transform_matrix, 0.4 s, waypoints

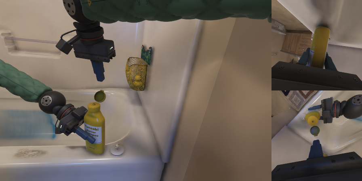R 649 110 284, 32 11 -94, -33 94 0, 0. L 616 92 73, 30 -86 -41, 95 32 2, 43. Camera 374 -236 410, 76 54 -36, 61 -79 10
right matrix: -0.888 -0.328 0.322 0.649 -0.308 0.945 0.111 0.110 -0.340 -0.001 -0.940 0.284; gripper: 0.000
left matrix: -0.116 0.947 0.300 0.616 0.399 0.320 -0.859 0.092 -0.910 0.020 -0.415 0.073; gripper: 0.043

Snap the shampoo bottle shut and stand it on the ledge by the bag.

right matrix: -0.886 -0.336 0.319 0.654 -0.317 0.942 0.112 0.113 -0.339 -0.002 -0.941 0.252
left matrix: -0.024 0.934 0.357 0.608 0.436 0.331 -0.837 0.091 -0.900 0.135 -0.415 0.077; gripper: 0.039
